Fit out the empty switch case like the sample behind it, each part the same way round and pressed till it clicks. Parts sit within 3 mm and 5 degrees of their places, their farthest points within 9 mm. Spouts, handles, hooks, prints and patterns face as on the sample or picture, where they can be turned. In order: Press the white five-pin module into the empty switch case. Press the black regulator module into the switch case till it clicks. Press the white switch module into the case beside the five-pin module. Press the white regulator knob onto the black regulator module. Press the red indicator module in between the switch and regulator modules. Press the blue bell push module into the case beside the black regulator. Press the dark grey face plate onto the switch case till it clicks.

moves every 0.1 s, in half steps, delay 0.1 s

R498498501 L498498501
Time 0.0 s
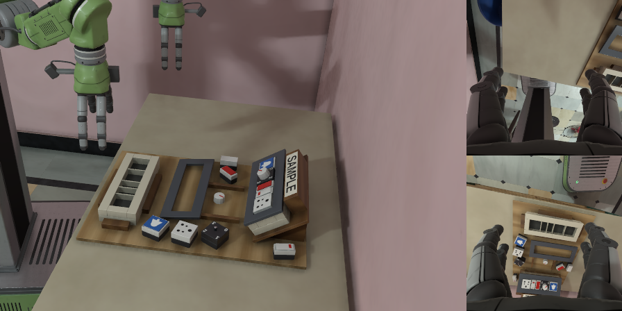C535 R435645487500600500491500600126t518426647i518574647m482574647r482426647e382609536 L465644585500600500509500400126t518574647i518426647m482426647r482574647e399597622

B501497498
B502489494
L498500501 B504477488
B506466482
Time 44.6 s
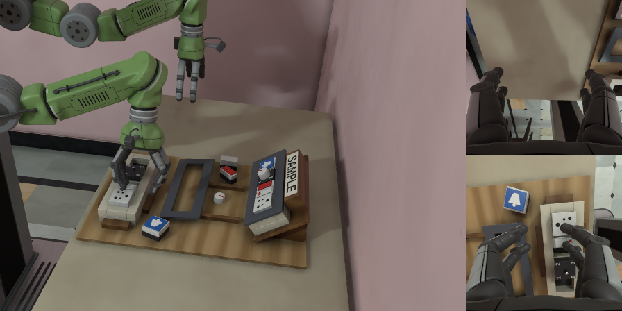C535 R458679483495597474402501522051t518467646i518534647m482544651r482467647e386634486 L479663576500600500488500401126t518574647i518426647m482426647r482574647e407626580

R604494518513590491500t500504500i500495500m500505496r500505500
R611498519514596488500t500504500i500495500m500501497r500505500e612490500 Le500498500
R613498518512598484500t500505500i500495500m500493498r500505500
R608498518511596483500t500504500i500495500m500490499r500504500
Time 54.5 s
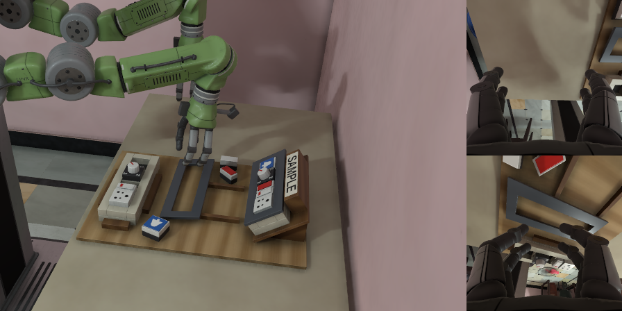C535 R486675510478597492534500406048t518468646i518532647m482532647r482468647e424616496 L479663576500600500488500401126t518574647i518426647m482426647r482574647e407626580

R576532510495456507500
R559530508496466505500
R540526506498476501500
R520516503499488498500
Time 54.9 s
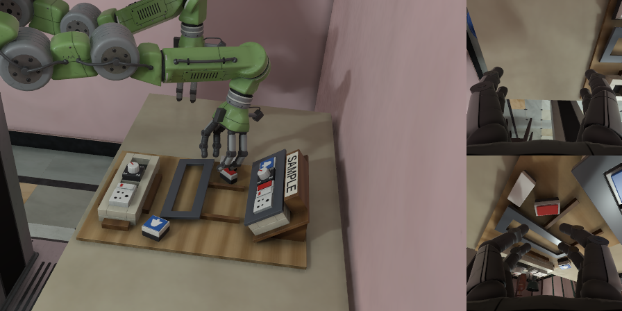C535 R502680512475595481561500421048t518468646i518532647m482532647r482468647e444608503 L480663576500600500488500401126t518574647i518426647m482426647r482574647e406625580

Re504518503
hold
hold
hold
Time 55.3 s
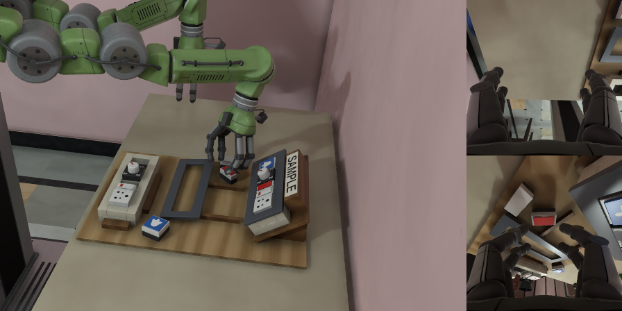C535 R505683512476595479565500424048t518468646i518532647m482532647r482468647e446609504 L479663576500600500488500401126t518574647i518426647m482426647r482574647e407626580

hold
hold
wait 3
R496500497
R495500496
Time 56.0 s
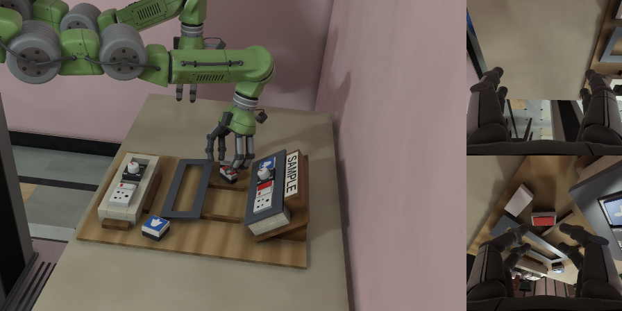C535 R505683512477595479565500424048t518468646i518532647m482532647r482468647e446609504 L479663576500600500488500401126t518574647i518426647m482426647r482574647e407626580

hold
hold
hold
R497506499
R497516499502498499500
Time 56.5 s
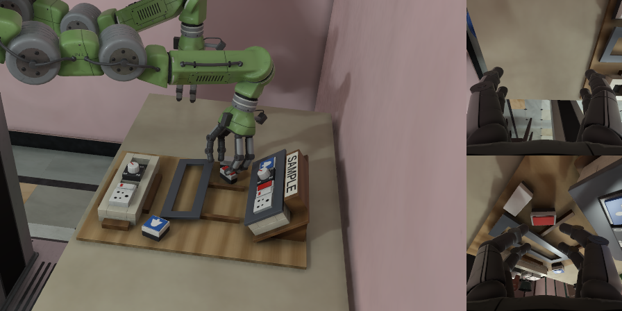C535 R505683512476595479565500424048t518468646i518532647m482532647r482468647e446610504 L479663576500600500488500401126t518574647i518426647m482426647r482574647e407626580

R496522500
R496520497
R496516497
R497510499t500502500i500497500m500497500r500503500
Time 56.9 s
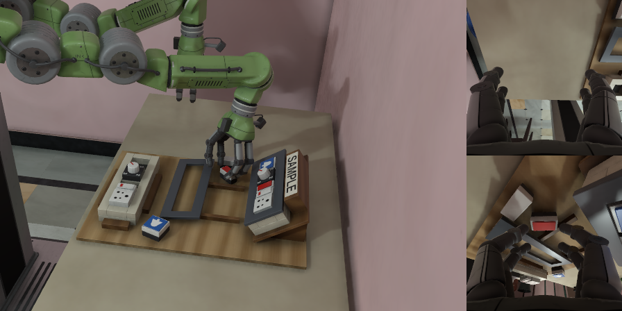C535 R504687512477595480566500425048t518468646i518532647m482532647r482468647e446612504 L479663576500600500488500401126t518574647i518426647m482426647r482574647e407626580

R497506499t500505500i500495500m500494500r500505500
R497500499i500495500r500505500
Rt500504500i500495500m500494500r500505500
Rt500499500i500500499m500494500r500505500
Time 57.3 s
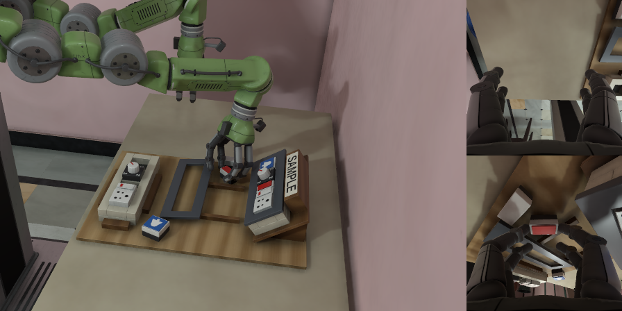C535 R505689512477595480566500425042t518471646i518529647m482528647r482472647e446612504 L479663576500600500488500401126t518574647i518426647m482426647r482574647e407626580

Rm500494500r500505500
Rm500494500r500505500
Rm500494500r500505500
Ri500501501m500494500r500505500
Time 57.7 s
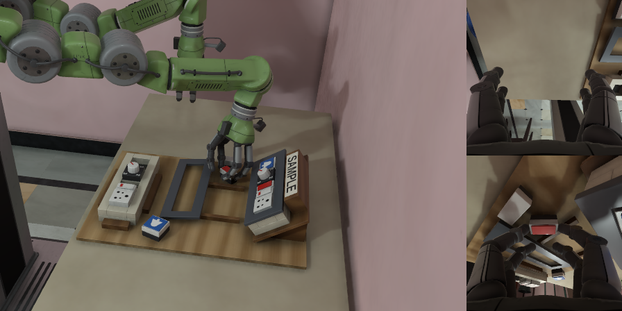C535 R505689512477595480566500425044t518470647i518529646m482521647r482477647e446612504 L479663576500600500488500401126t518574647i518426647m482426647r482574647e407626580

Rm500494500r500505500
Rm500494500r500505500
Rm500494500r500505500
Rm500494500r500505500
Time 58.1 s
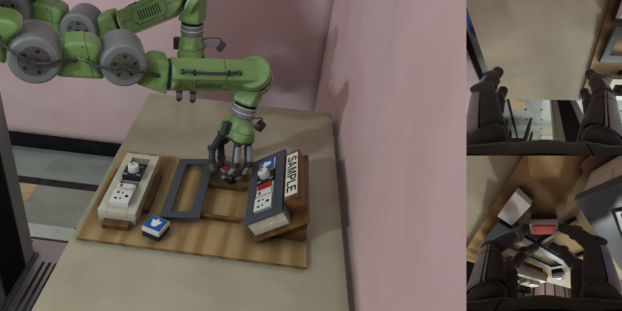C535 R505689512477595480566500425045t518470647i518530647m482514647r482483647e446612504 L479663576500600500488500401126t518574647i518426647m482426647r482574647e407626580

Rm500494500r500505500
Rm500494500r500505500
Rr500506500
Rm500497499r500506500
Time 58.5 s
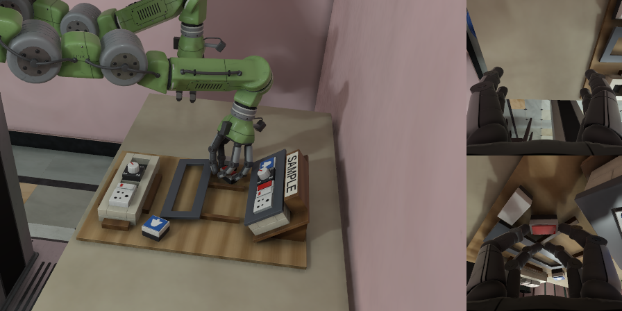C535 R505689512477595480566500425045t518470647i518530647m482507647r482489647e446612504 L479663576500600500488500401126t518574647i518426647m482426647r482574647e407626580

Ri500499499m500498499r500503499
Rt500509498i500486496m500486493r500512494
Rt500502500i500497500m500498499r500504499
Rt500503500i500496500m500494498r500505498
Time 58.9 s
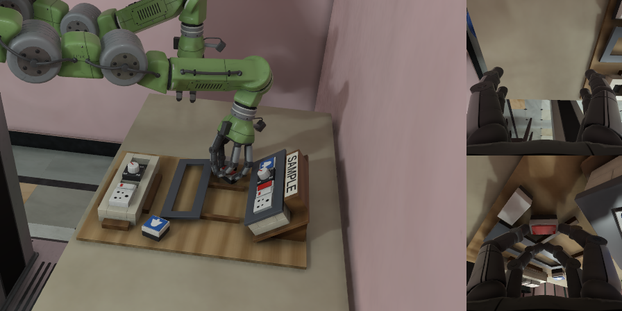C535 R505689512477595480566500425041t518471646i518528646m482505647r482493647e446612504 L479663576500600500488500401126t518574647i518426647m482426647r482574647e407626580

Rt500512497i500484496m500483491r500517492
Rt500520493i500471489m500472482r500528483
Rt500523492i500467487m500469479r500531480
Rt500523492i500467487m500468480r500532480
hold
Rm500469480
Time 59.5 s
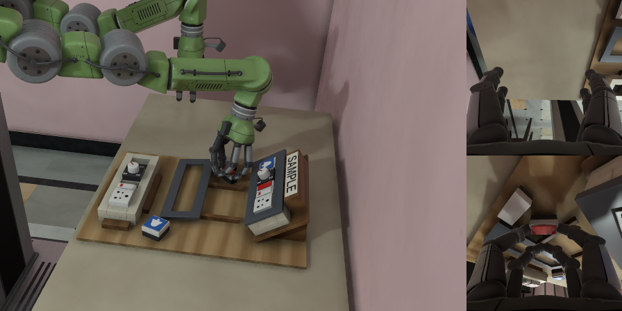C535 R505689512477595480566500425038t518473646i518527646m482504646r482494646e446612504 L479663576500600500488500401126t518574647i518426647m482426647r482574647e407626580

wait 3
R496496497
R495482498500504500500
R494464497500512500500
R485438494500534500500
R475418488500560500500
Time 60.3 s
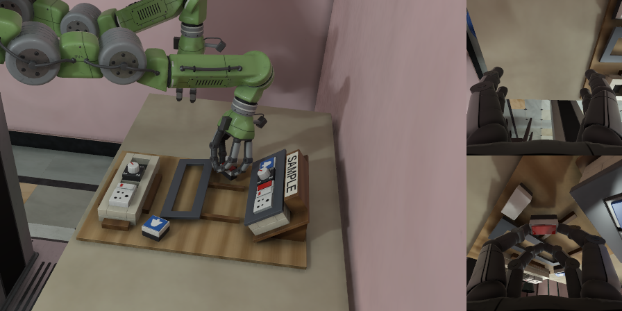C535 R504684512476595481561500421038t518473646i518527646m482504646r482494646e446611504 L479663576500600500488500401126t518574647i518426647m482426647r482574647e407626580

R466420484500586500500
R460434481500604500500
R459460479501610502500
R457482480501612502500e454528454
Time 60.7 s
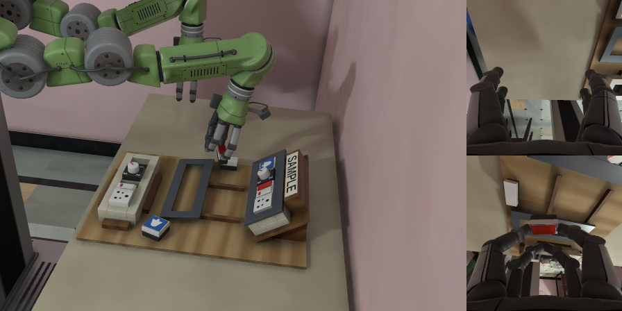C535 R497669509471596499503500400038t518473646i518527646m482504646r482494646e441609497 L479663576500600500488500401126t518574647i518426647m482426647r482574647e407626580

R457496480499612503500e443534458
R455498481499612503500e431534462 Le502502499
R454500482501612502500e423548467
R455500484501612502500
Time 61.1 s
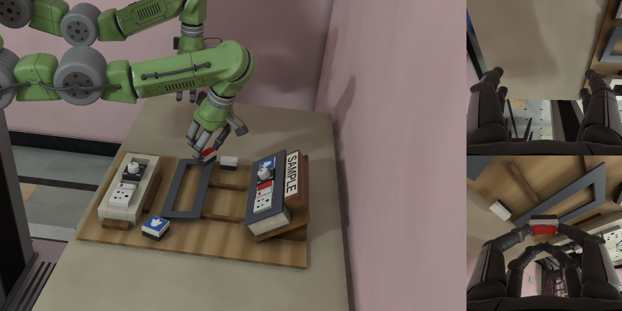C535 R489668506479595521430500428038t518473646i518527646m482504646r482494646e428616488 L479663576500600500488500401126t518574647i518426647m482426647r482574647e407626580

R455500484501610502500
R456500486501610502500
R456500486501610502500
R457500487501610502500
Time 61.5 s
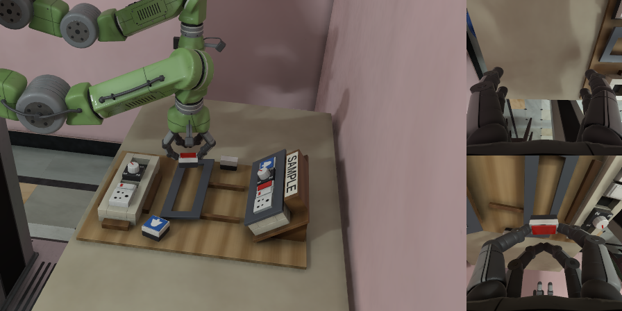C535 R481668503501595530400501500038t518473646i518527646m482504646r482494646e410632484 L479663576500600500488500401126t518574647i518426647m482426647r482574647e407626580

R457498487501612502500
R457498489501612502500
R457498489501610502500
R459498488501610502500
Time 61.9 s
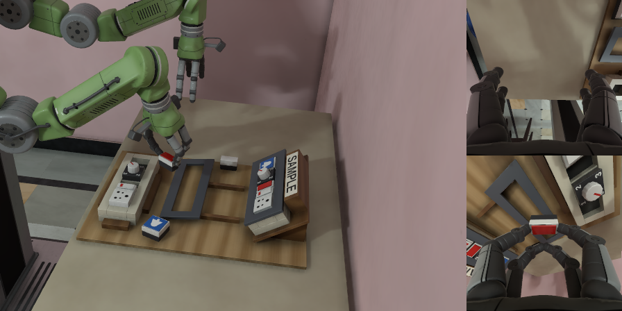C535 R473668500522595522430500571038t518473646i518527646m482504646r482494646e393645484 L479663576500600500488500401126t518574647i518426647m482426647r482574647e407626580

R460498490500610500500
R460498490500612500500
R460498490501612502500
R460500490501610502500
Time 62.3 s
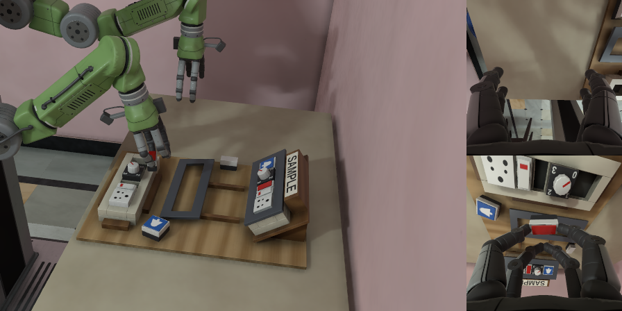C535 R465668497531595500501500600038t518473646i518527646m482504646r482494646e383650485 L479663576500600500488500401126t518574647i518426647m482426647r482574647e407626580

R462500489500610500500
R462500489500610500500
R462500489500610500500
R464506488500610500500
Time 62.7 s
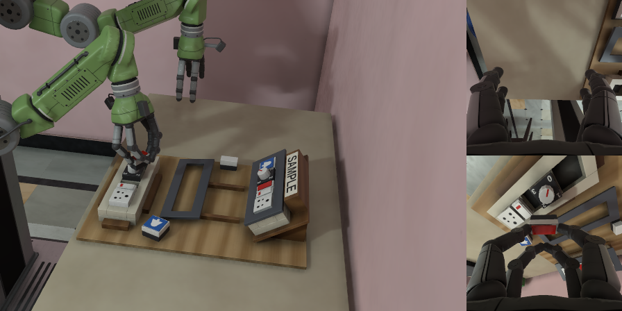C535 R457668494522595478572499569038t518473646i518527646m482504646r482494646e380649486 L479663576500600500488500401126t518574647i518426647m482426647r482574647e407626580

R465518485498606501500
R465532487500600500500
R474532489500576500500
R483526494500550500500
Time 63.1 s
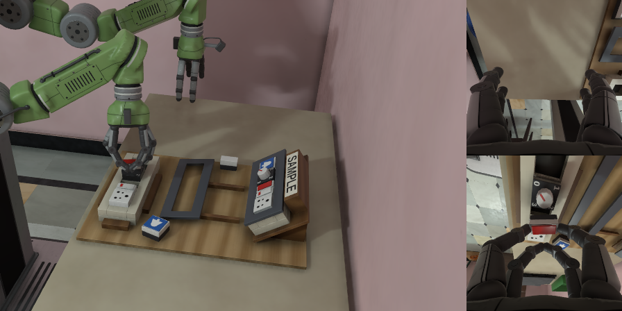C535 R449673491501595469600500503038t518473646i518527646m482504646r482494646e379637486 L479663576500600500488500401126t518574647i518426647m482426647r482574647e407626580

R491514496502524499500
R495506498502508499500
hold
hold
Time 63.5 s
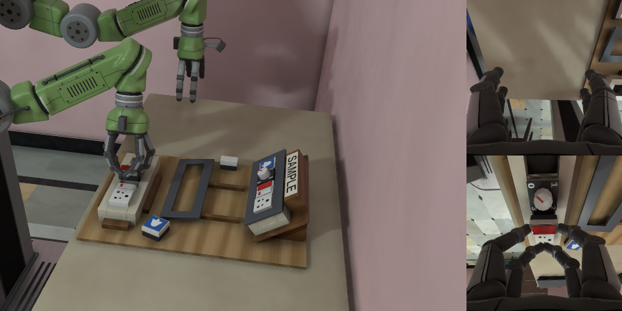C535 R448676490496595470599500487038t518473646i518527646m482504646r482494646e379636486 L479663576500600500488500401126t518574647i518426647m482426647r482574647e407626580

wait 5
R500498500
R501498502
hold
hold
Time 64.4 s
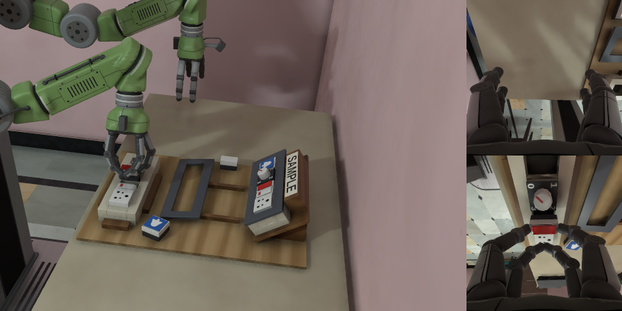C535 R448676491496595470599500488038t518473646i518527646m482504646r482494646e380636486 L479663576500600500488500401126t518574647i518426647m482426647r482574647e407626580

hold
R497506499500502500500
R496514497
R497516499e497508499
R497518499e497504499
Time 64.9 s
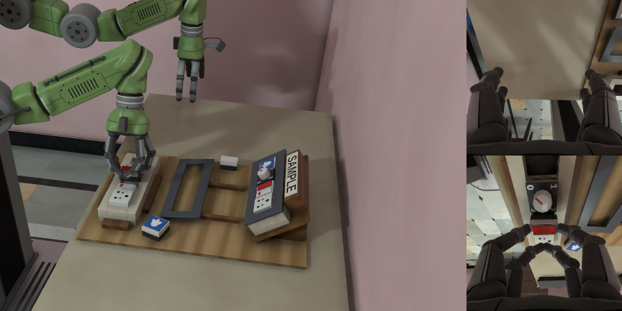C535 R448677491496595470599500487038t518473646i518527646m482504646r482494646e380637486 L479663576500600500488500401126t518574647i518426647m482426647r482574647e407626580

R498518501e497504499
R497518499e497508499
R497510499e497506499 Le498494501
hold
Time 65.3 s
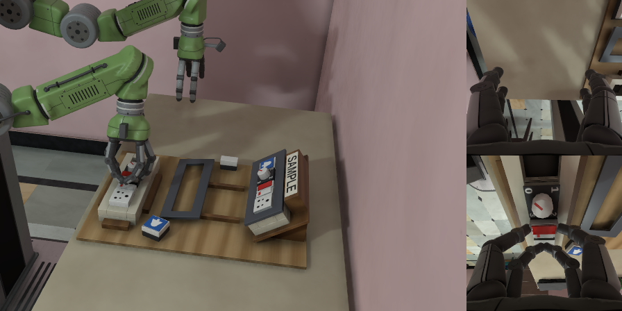C535 R448681491496595470599500487038t518473646i518527646m482504646r482494646e379638485 L479663576500600500488500401126t518574647i518426647m482426647r482574647e407626580

hold
hold
R498506501t500517494i500475491m500475485r500525486
R500510500t500506498i500491498m500491496r500509496
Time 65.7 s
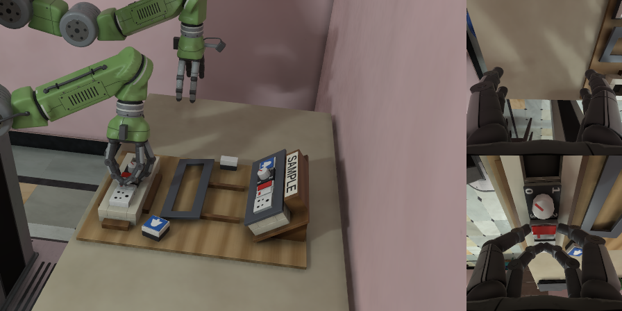C535 R448681490496595470599500487038t518473646i518527646m482504646r482494646e379638485 L479663576500600500488500401126t518574647i518426647m482426647r482574647e407625580

R499510498t500499500i500501500m500501500r500499500
R497506499t500499500i500501500m500501500
Rt500499500i500502500m500501499r500499499
Rt500498500i500502500m500502499r500499499
